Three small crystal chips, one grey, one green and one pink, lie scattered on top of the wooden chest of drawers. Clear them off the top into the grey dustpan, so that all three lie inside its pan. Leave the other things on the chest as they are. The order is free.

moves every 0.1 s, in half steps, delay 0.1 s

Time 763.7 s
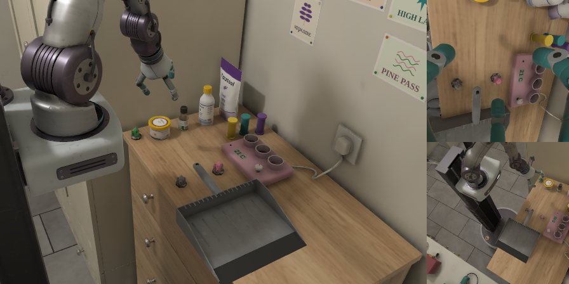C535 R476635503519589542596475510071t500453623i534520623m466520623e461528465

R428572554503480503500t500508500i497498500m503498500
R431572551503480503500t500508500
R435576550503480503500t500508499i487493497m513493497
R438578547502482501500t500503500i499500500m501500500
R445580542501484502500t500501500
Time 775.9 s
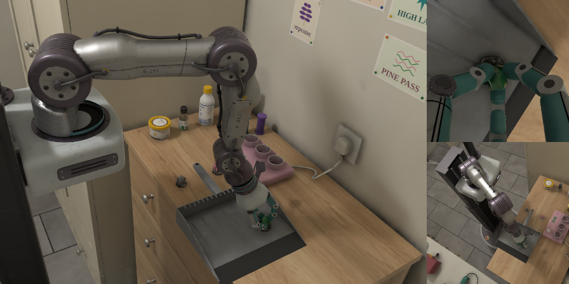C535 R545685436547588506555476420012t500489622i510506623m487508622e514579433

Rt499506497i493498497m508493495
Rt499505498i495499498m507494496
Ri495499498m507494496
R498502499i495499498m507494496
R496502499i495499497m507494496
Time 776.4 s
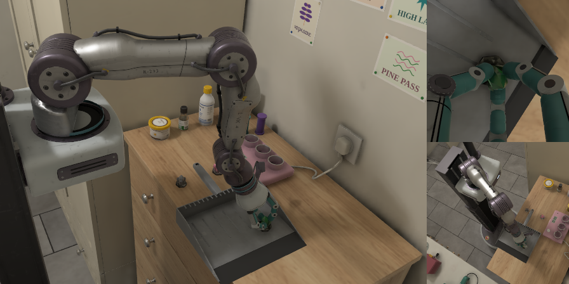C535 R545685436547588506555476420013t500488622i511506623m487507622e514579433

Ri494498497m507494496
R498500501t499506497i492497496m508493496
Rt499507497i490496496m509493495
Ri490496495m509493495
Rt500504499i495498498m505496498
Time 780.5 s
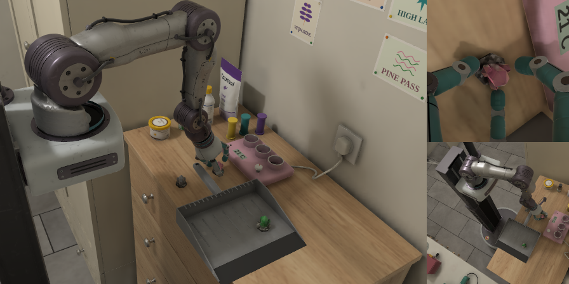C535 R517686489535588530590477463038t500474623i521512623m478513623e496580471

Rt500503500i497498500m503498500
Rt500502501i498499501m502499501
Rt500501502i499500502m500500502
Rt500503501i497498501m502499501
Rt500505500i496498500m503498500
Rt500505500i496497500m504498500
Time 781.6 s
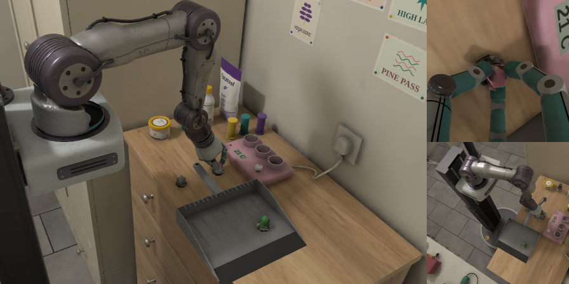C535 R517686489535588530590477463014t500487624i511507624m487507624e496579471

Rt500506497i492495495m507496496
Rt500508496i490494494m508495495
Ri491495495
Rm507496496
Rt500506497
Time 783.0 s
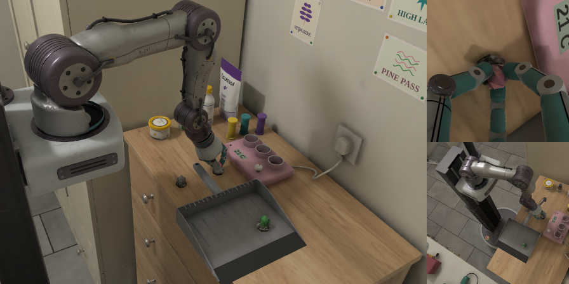C535 R517686489536588530590477463012t500487623i510506623m488507623e496579471

R498452486500502500500
R497430466500506500500i493496496
R495420445500510500500t500508497i492495496m508495496
R497424424499516502500t500508496i491494495m509494495
R500438404499522502500t500509496i490494495m511493494
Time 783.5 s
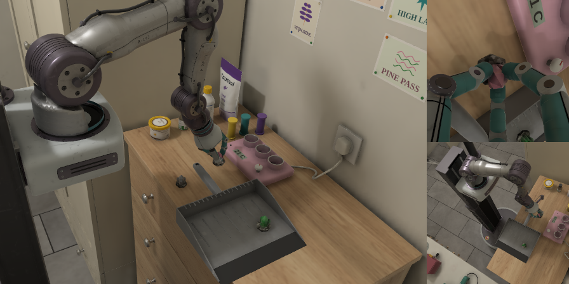C535 R516671481537588528588476458012t500488623i510506623m488507623e496567468

R503456391499528502500t500509495m511493494
R505472384499532502500m510493494
R506488380498536501500m510493494
R507504379500538500500
R510522381498540501500
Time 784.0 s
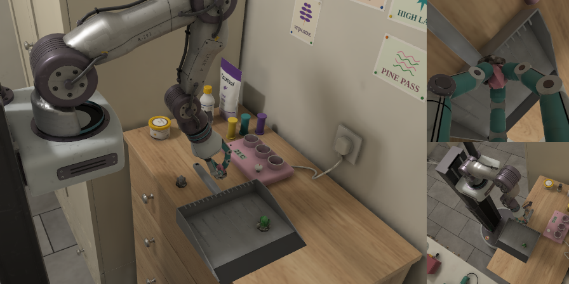C535 R516663454542589517574478437011t500488623i510506623m488507623e503557451

R511538385499538502500
R511556399499534502500
R512568416498530501500
R512570440500520500500
R510562462500512500500
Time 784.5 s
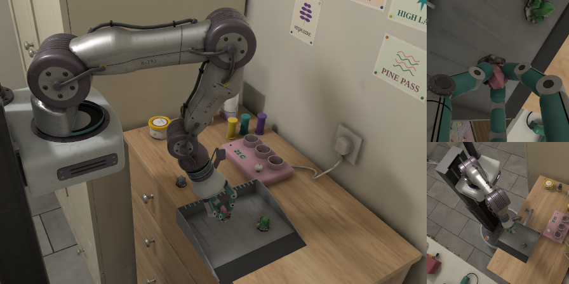C535 R519676430544590504553478418011t500488623i510506623m488507623e512570432

R507548479500506500500
R503534489
R501516496m510493494
R499504498500500500500t500506497i494496497m507495496
Ri494496497m507495496
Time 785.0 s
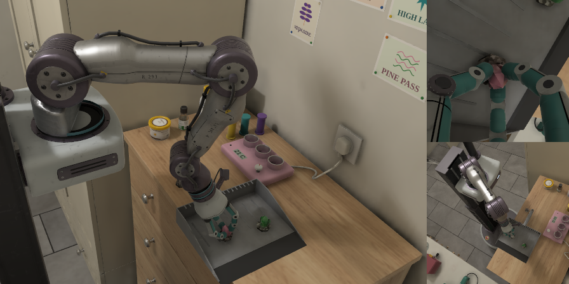C535 R521685427544590502549478416011t500488623i510506623m488507623e514581427

Ri494496497m507494496
R499500498i494496497m507494496
Ri494496497m507494496
Rt500503498i497498498m503497498
Rt500499500i499500500m501500500
Rt500498500i502501500m498501500
Rt500496500i504502500m496502500
Rt500491500i509505500m492505500
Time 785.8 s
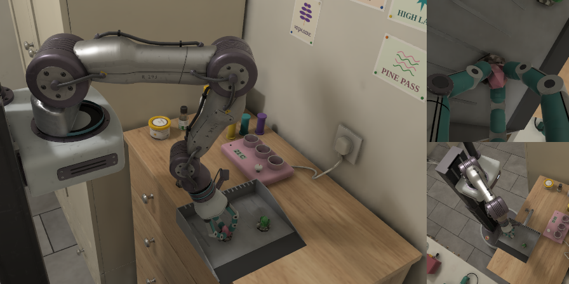C535 R520685427544590502549478416015t500485623i511507623m487508623e514581427

Rm494504500
Rt500495500
hold
hold
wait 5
R523494506500496500500t500488500i510506500m490506500
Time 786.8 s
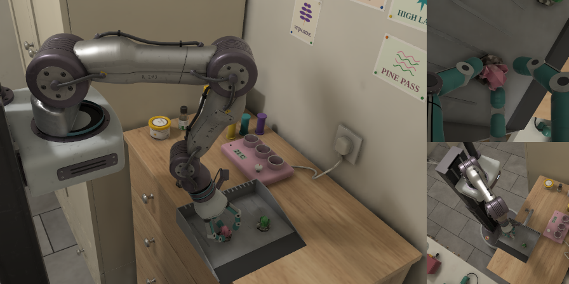C535 R520685427544590502549478416032t500477623i520511623m480511623e514581427

R547486514498492501500
R571476524496486499500m491505500
R582470533496480499500
R578464549494474500500
R563458561494470500500
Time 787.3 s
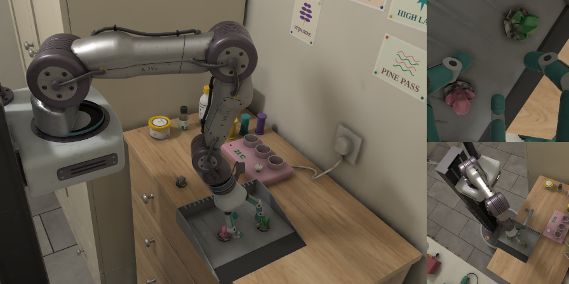C535 R534681431544590504557476422055t500466623i529517623m471517623e513574430

R526460570493466498500
R487466572493464498500
R457476568493464498500
R440482561495464497500
R430488553495464497500
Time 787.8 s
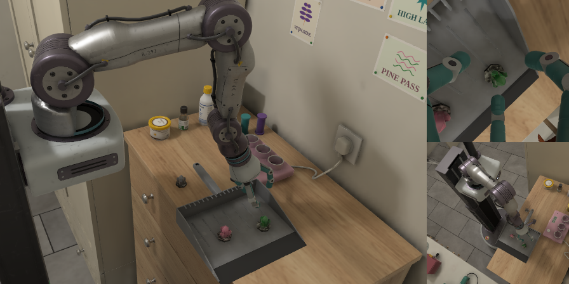C535 R538672448542590511577471444056t500465623i530517623m470517623e509565441

R426490548493464498500
R423494545493464498500
R422496541495464497500
R421498537495464497500
R423498536495464497500
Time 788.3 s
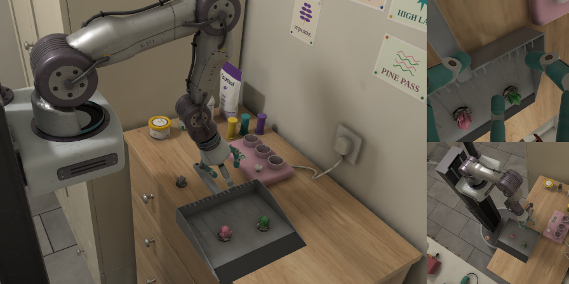C535 R519670461540590519590466473056t500465623i530517623m470517623e504563454

R422500534495464497500
R422502532495462497500
R421506531495462497500
R425508528498464499500
R434512523498470499500
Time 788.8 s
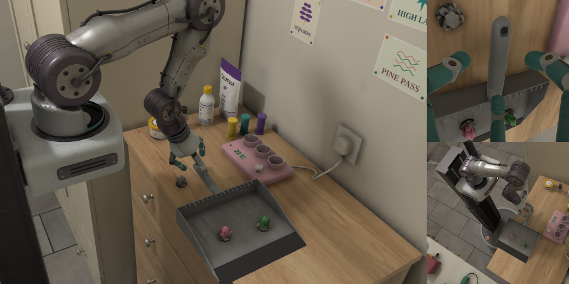C535 R500670470535590527593463506056t500465623i530517623m470517623e497567468

R449514519499476498500
R472510510500486500500
hold
hold
R499498498
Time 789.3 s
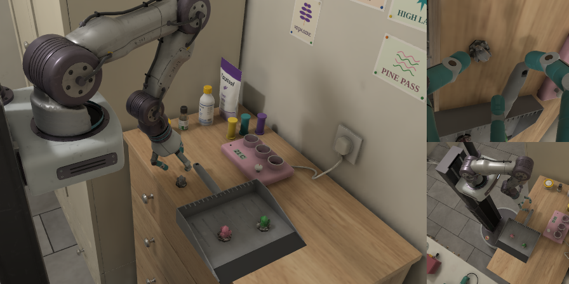C535 R489673474530590531590462522056t500465623i530517623m470517623e491573476

R501502498t500505500i495497500m504498500
R504520499500502500500
R508540498m504498500
R509552495500504500500t500505500i496497500m504498500
R511550495m504498500
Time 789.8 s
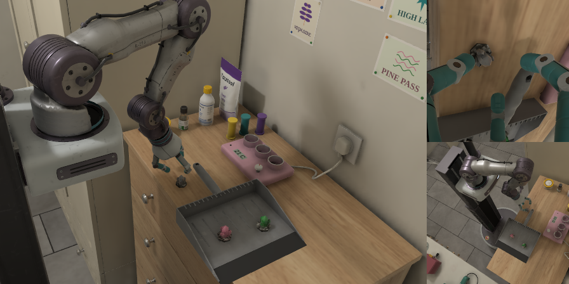C535 R489677474530590531590462522047t500470623i526515623m473516623e491577476

R509540495t500501500i498499499m502499500
R507528496500502500500t500504499i493496498m507496498
R503516495t500501500i497498500m502499500
Rt500505499i494497498m505497498
Rt500499501i503502501m499501501
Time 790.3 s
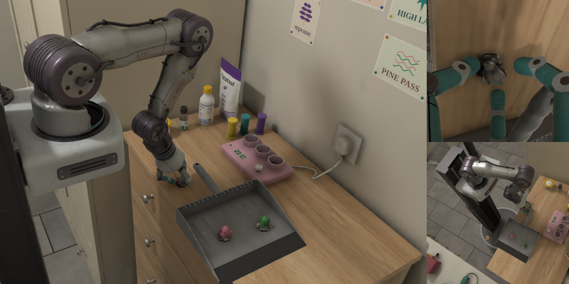C535 R491687474531590531590462520035t500475622i519511622m479512622e493586475

Rt500504501i497498501m502499501
Ri498499501m502499501
Rt500505500i496498500m503498500
Rt500506500i495497500m504498500
Rt500506500m504498500
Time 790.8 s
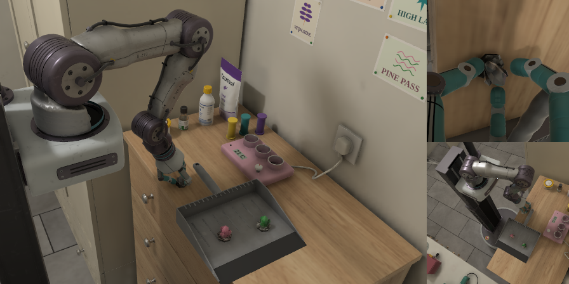C535 R491687474531590531590462520028t500479623i517510623m481511623e493586475

Rt500505500i496498500m504498500
Rt500506500i495497500m504498500
Rt500506500m504498500
Rt500506500i495497500m504498500
Rt500502500i497498500m504498500
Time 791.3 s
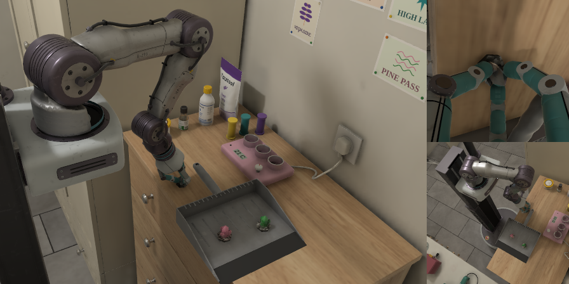C535 R491687474531590531590462520014t500488624i511506624m486508623e493586475

Rt500503498i495497497m504498498
Rt500507496i491495494m508495495
Rt500510495i487493492m512493493
Rt500509495i489494493
Rm511494494
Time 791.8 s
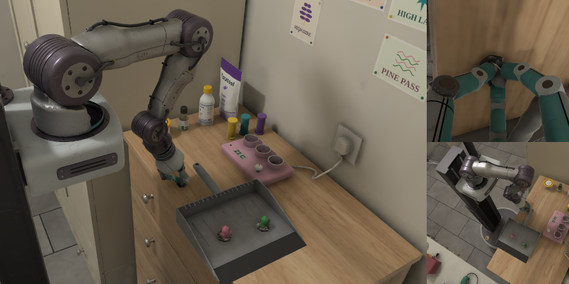C535 R491687474531590531590462520010t500490623i509505623m488507623e493586475

hold
hold
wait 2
R503500497
hold
hold
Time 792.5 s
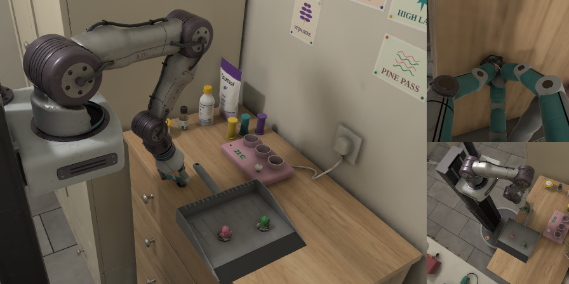C535 R492687474531590531590462520009t500491623i509505623m488507623e493586475

hold
R501476496
R502452491502502499500
R511428480502508499500
R522414469500514500500
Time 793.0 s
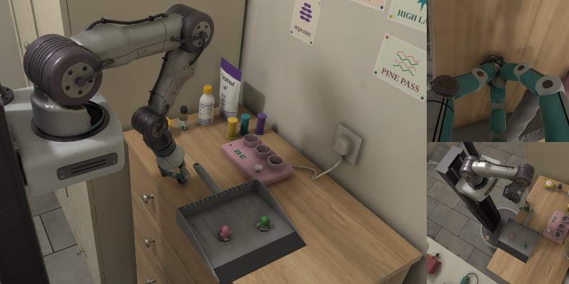C535 R492682473531590531590462519009t500490623i509505623m488507623e493581475

R539414456493522506500
R555424443491530511500
R566444433496536507500
R573464427501538498500
R580490423504538491500
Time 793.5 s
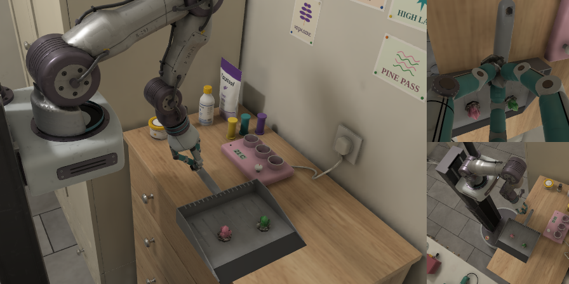C535 R502663462533592521594467501009t500490623i509505622m488507623e498556460

R584510422505536488500
R583532427502534491500
R577550433501530496500
R566566446499522498500
R553576458499516498500
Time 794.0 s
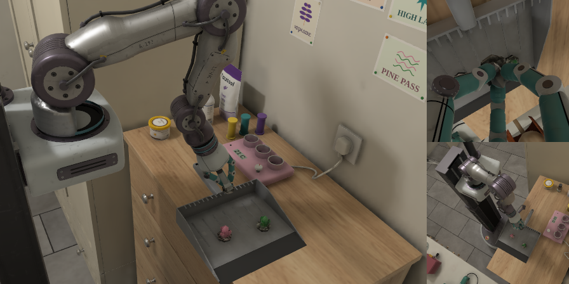C535 R522667445543589512588461471009t500490623i509505622m488507623e508561442

R538574473499510498500
R524564483
R512546492500502500500
R505532496
R501516498
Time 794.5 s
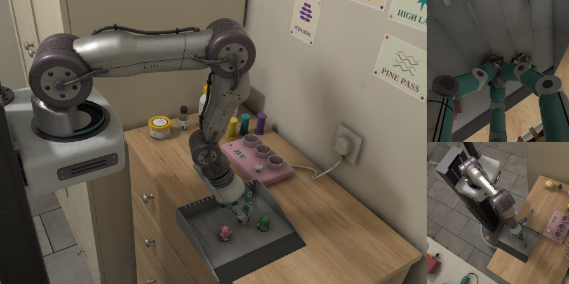C535 R531683439544589508585461465009t500490623i509505622m488507623e513577436

hold
hold
Rt500506497i492496496m509495495
Rt500502499i497499499m503498499
Rt500499500i501500500m499501500
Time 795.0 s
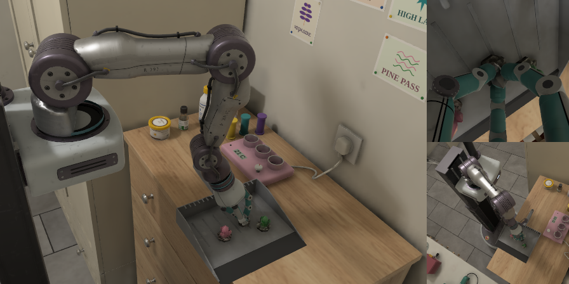C535 R532685439545589508585461464009t500491623i509505623m488507622e513579436

Rt500497500i503501500m497502500
Rt500495500i504502500m496502500
Rt500488500i509505500m491505500
Rt500490500m494504500
Rm497502500
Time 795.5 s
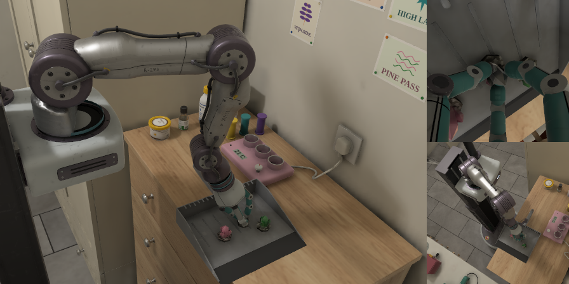C535 R532686439544589508585461464021t500484623i514508623m483510623e513579436

R499500498
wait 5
R498498499
hold
hold
hold
R498474499t500487500i511506500m489506500
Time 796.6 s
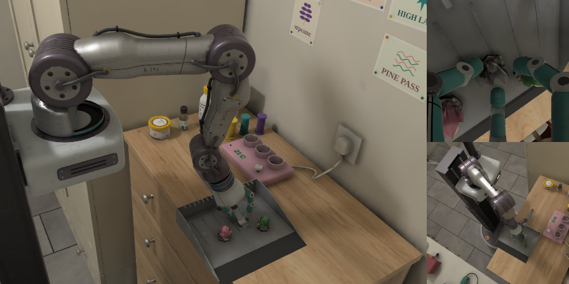C535 R531686439545589508585461464032t500477623i520511623m480511623e513579436

R497444497t500485500i513507500m487507500
R491414496
R482398495501500502500
R471394494
R464398491
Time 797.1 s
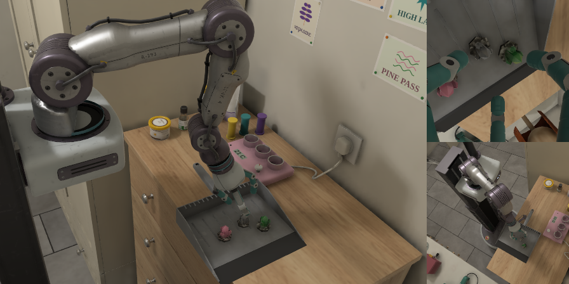C535 R529670439544589508585461464060t500463623i532518623m468518623e510563436

R462414490501500502500
R464436491
R479466493
R493488496
hold
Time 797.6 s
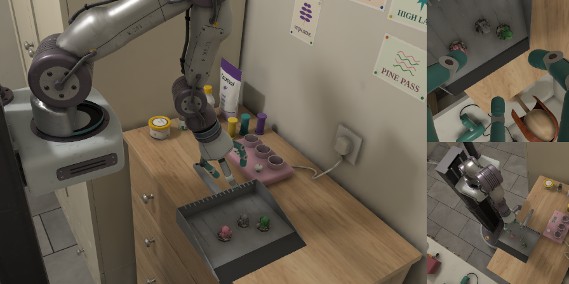C535 R521651437543590508585462464062t500463623i532519623m468519623e501543434

hold
hold
R499500498500500500500
hold
hold
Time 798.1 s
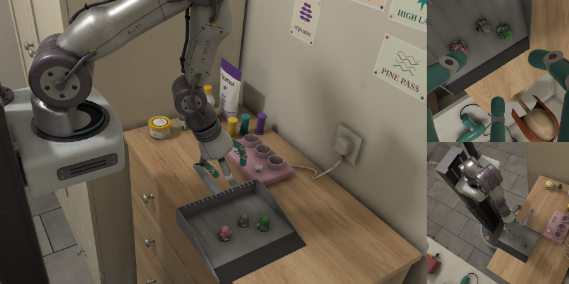C535 R521651437543590507585462464062t500463623i532519623m468519623e501543434

hold
hold
hold
hold
